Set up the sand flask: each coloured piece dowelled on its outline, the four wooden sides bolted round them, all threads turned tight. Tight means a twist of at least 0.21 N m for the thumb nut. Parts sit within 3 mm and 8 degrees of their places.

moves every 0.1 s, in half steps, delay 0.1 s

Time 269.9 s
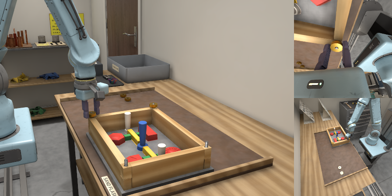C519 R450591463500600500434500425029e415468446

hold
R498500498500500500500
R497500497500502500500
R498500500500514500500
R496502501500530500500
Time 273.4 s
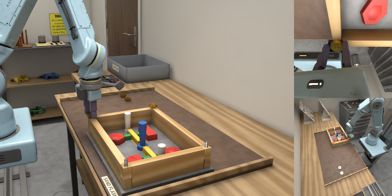C519 R454592462501600500560500420035e416472487

R500488500
R502466498
R506462518500498500500
R515474552500494500500
R523490583500490502500
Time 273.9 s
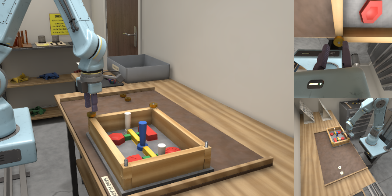C519 R455585465501600501561500421035e411470487

R525504593500488502500
R525510595500486500500
R524512599500484500500
R524512597500482500500
R526512598500480500500
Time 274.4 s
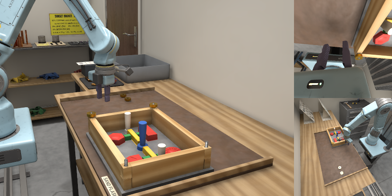C519 R462587491500600500571500430035e409474501

R527512596500482500500
R525512595500482498500
R524512597500480498500
R526512598500480500500
R526512598502480500500
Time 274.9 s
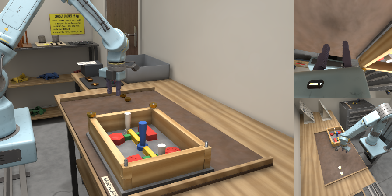C519 R470590518500600499583499444035e409483515

R527510596502482500500
R526512598500482500500
R527514596500484500500
R524518591500486500500
R521526582500488500500
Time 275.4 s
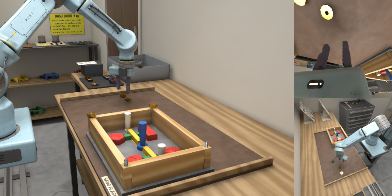C519 R477594545499600499591500458035e412494527

R517532565500490500500
R511536537
R505528515502498498500
R503514505
hold
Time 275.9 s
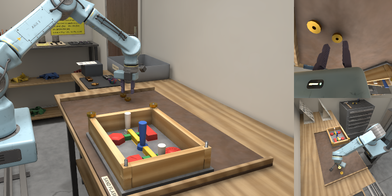C519 R480602557500600500593500464035e416506534

hold
hold
R498514500
R498530500498498500500
R500536498
R500532500
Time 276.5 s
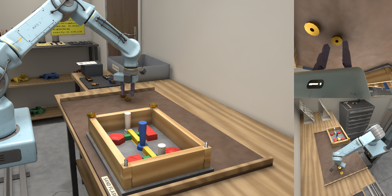C519 R480605557500600499593500464035e417508535

R498520500
R496510501
hold
R500502500
R500500500500500500484
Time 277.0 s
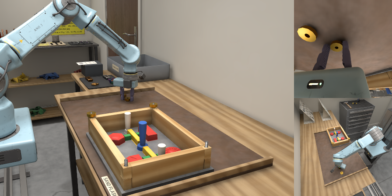C519 R480610557500600499593500465035e417510536

R500500500
hold
hold
hold
hold
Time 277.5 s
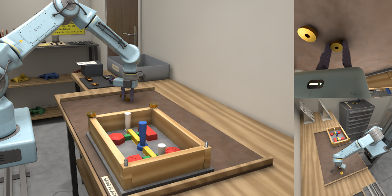C519 R480610557500600499593500465029e417510536

hold
hold
R504482491500496500500
R508460479500490500500
R514440462500476500500
R519430447500460500500
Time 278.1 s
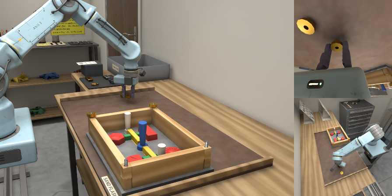C519 R481605554500600499596500470029e417507534

R525422432500446500500
R530422418500434500500
R537434404500426500500
R541454394500420502500
R544478391500416502500
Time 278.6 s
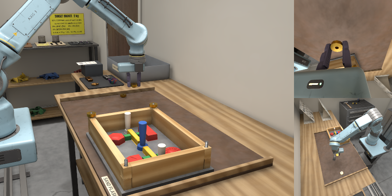C519 R489586532500600500596500529029e422490515

R545492387500412500500
R545498385500410500500
R542498390498410500500
R541500392498410498500
R539500396500412500500
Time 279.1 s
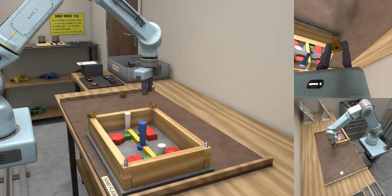C519 R501584501500600499542501591029e434485491

R538500398500412500500
R540500398500412500500
R540498396500412500500
R540498398500414500500
R539500396500416498500
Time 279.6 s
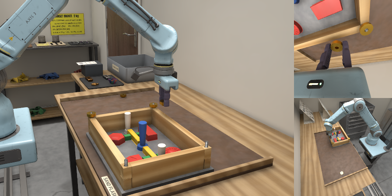C519 R511584472499600500461500592029e443487469

R539500394500418498500
R541498394500418500500
R541500394500422500500
R541500392500424500500
R542500390500428500500
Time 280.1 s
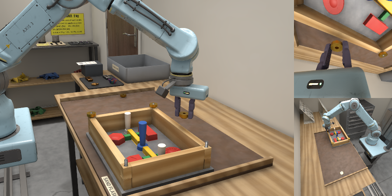C519 R522584443499600500408499538029e449494447

R541500392500434498500
R537500402500446498500
R529500422500460500500
R519508451500474500500
R511514476500486500500
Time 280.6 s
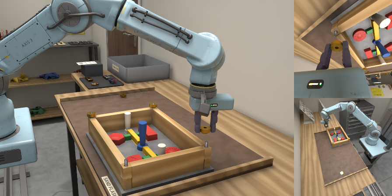C519 R532584417499600500401499488029e454507430

R504510491
hold
R500500500
hold
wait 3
R498504500
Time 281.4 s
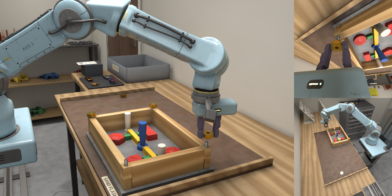C519 R533586415499600500401499484029e456510428

R498508500
R498512500
R498512500
R500510498
R500508500
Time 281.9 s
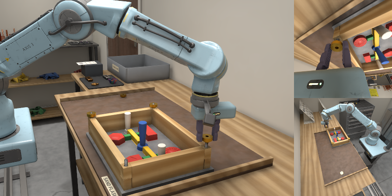C519 R532588415499600500401499484029e456511428

R500508500
R500508500
R500510500
R500510500
R500508500
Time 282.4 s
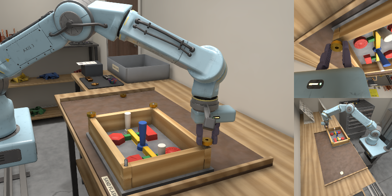C519 R532591415499600500401499484029e456512427

R500506500
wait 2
R499506504500536500505
R500508508500572500500
R502506511500592500500
R506506511500602502500
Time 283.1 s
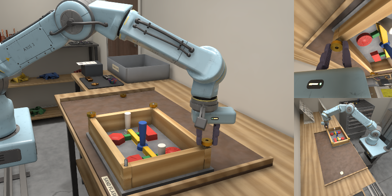C519 R532591416500600500401500511029e457511429

R508506510500610502500
R510506508500612502500
R511506506500612500500
R512506502500612500500
R512506501500612502500
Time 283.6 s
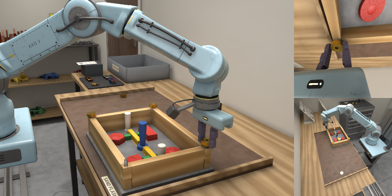C519 R534591419500600500456500590029e459512437

R513506499500614502500
R513504495500612500500
R512504492500612500500
R508504490502612500500
R507504487502614500500
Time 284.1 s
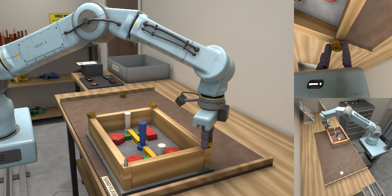C519 R538591418500600499556501583029e463517444

R505504487500612500500
R503504486500614502500
R499504485502614502500
R497504485500612500500
R493504486500612500500
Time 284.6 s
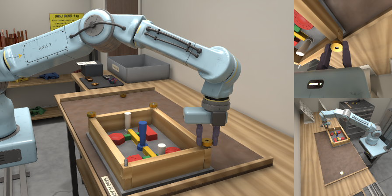C519 R539591415500600500600500491029e466522447

R490504488500612500500
R490504490500612500500
R487504493500614502500
R487504495502612502500
R486504499502614500500
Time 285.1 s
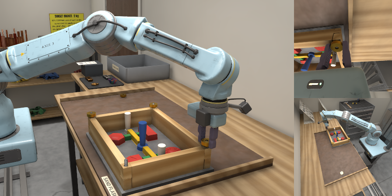C519 R537591412500600499542500409029e467524452

R485504501500610500500
R491504502500574500500
R496504501500530500500
R500504500
hold
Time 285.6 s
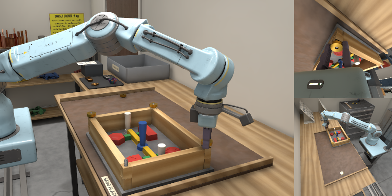C519 R534591412500600500468500405029e468525457

R500504500500498502510
R505502497500474502507
R509500496500440500500
R511498496500412498500
R514498501500396500500
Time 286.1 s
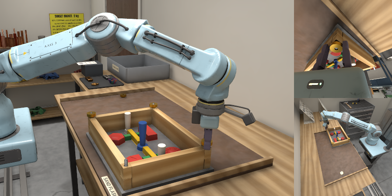C519 R535592411499600500489500401036e468525455

R516500503500388500500
R513500507500390500500
R510500510500388500500
R509500514500388500500
R507500516500388500500
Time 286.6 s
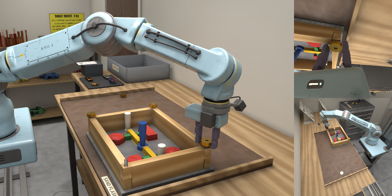C519 R539592413499600500580500440036e467524448

R503498515500390500500
R499500516500388500500
R495502515500390500500
R493500515500388500500
R491500512500390500500
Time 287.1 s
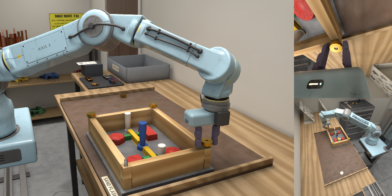C519 R539592417499600500591501541036e465521445

R487500512500388500500
R484500507500388498500
R485500505500388500500
R484500501500388500500
R484500497500390500500
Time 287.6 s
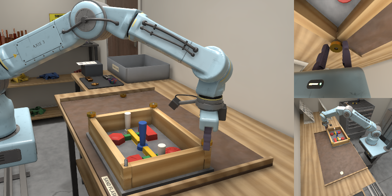C519 R536592419499600500508500600036e462514441

R485498493500390500500
R488500491500390500500
R490500490500394498500
R492500488500394498500
R495500485500394500500
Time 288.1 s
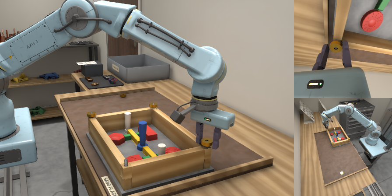C519 R532592418500600500417500556036e458510433

R497502485500408500500
R501500488500428500489
R503500497500474500500
R505500505500532500500
R502502511500576500500
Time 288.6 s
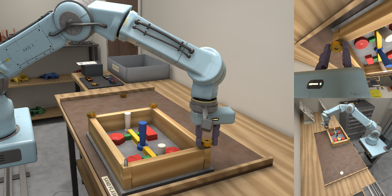C519 R532592415500600500401500489029e456512427

R501502513500596500500
R504502511500604500500
R508500512500604500497
R508500510502606502500
R510500508502608500500
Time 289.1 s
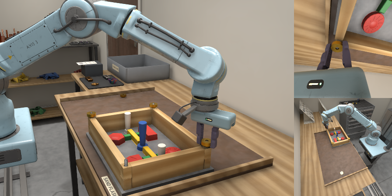C519 R533592417500600499427500569028e458511434

R513502505500608500500
R514502503500608500500
R515500499500608500500
R513500497500606500500
R514500493500610500500
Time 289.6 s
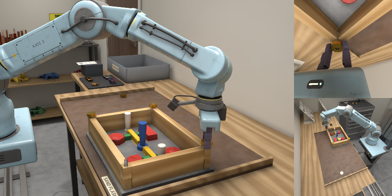C519 R536592419500600500521500598027e462515442

R512500490500608500500
R508500490500606500500
R507500487500610500500
R505500487500606500500
R501500486500608500500
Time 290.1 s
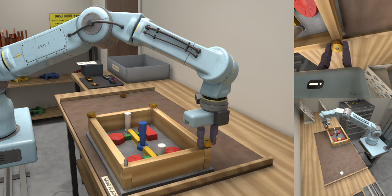C519 R539592417500600500595500532027e465520446

R499500485500606500500
R495500485500610500500
R493500486500610500500
R490500490500606500500
R490500492502606500500
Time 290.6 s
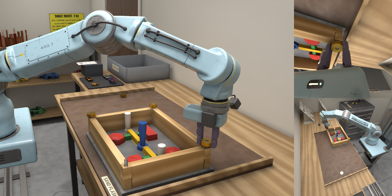C519 R538592413500600499576500435027e467523450

R487500493502608500500
R487500495500606502500
R486500499500610502500
R490500500500584500500
R494500501500540500500
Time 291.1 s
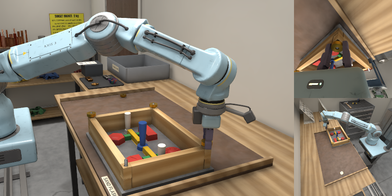C519 R535592412499600500484500401028e468525456

R498500500500510500500
hold
hold
R503498497500466500509
R506498493500430500500
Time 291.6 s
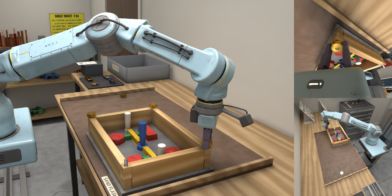C519 R535592412500600500466500406027e468525457

R511498494500408500500
R516500501500394500500
R515502505500388500500
R512500509500390500500
R512500513500390500500
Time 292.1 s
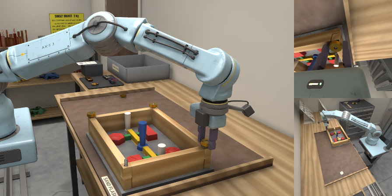C519 R538592411500600500550500413037e467524450

R510500512500390500500
R505500513500390500500
R503500515500388500500
R498500518500388500500
R495502515500390500500
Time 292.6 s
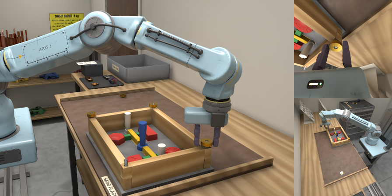C519 R540592415499600500600501501037e466523446

R493500515500392500500
R491500512500388500500
R488500510500390500500
R484500507500390500500
R485500505500390500500
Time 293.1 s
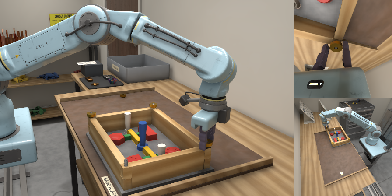C519 R538592419499600500549501587037e463517443

R485500501500390498500
R484500497500390498500
R485500495500392500500
R488500491500392500500
R490500490500392500500
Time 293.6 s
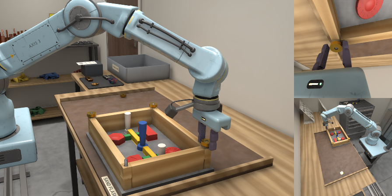C519 R533592419500600500448500586037e459511436

R491500486500392500500
R495500487500396500500
R497500485500396500500
R499500485500398500500
R503500486500412500500
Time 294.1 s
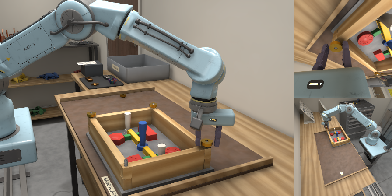C519 R531592415499600500400499501037e456511428

R506502491500430500489
R504502499500476500500
R501500506500538498500
R500498510500580498500
R498498512500600500500
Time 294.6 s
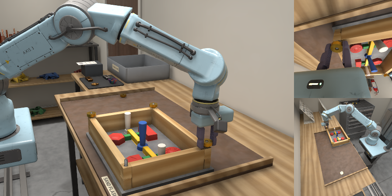C519 R532592414500600499406500466028e456513426

R501498513500604500500
R504498511500606500496
R506498511500606500500
R508498510500608500500
R509498508500612500500
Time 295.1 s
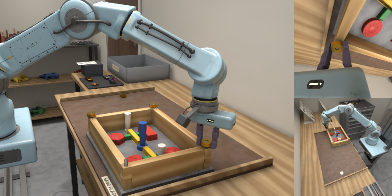C519 R533592417499600500419500558028e458511433

R511498504500612500500
R512498502500610500500
R512498501500610500500
R513498499500612500500
R511498494500610500500
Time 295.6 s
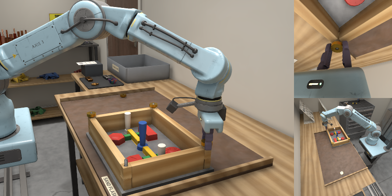C519 R536592419500600500510500600027e462514441

R512498492500608500500
R508496490500610502500
R507496487500612502500
R505496487500610500500
R503496486500608500500
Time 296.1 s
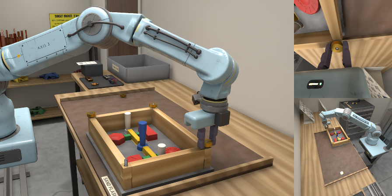C519 R539592417499600500592501540027e465520446

R499496485500608500500
R497496485500610500500
R495496487500610502500
R492496488500610502500
R490496490500610500500
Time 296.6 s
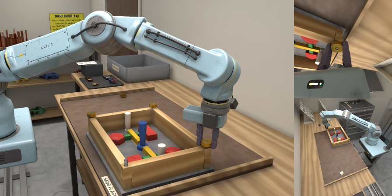C519 R538592413499600500581500441028e467524449

R487496493500610500500
R487496495500616500500
R486496499500614500500
R488496499500592500500
R494496501500548500500
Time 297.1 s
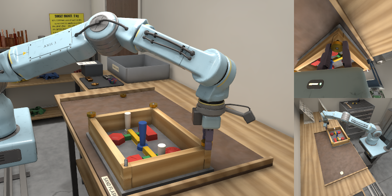C519 R535592412500600500487500401028e468525456

hold
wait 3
R498494498
hold
hold
R501492494500466500510
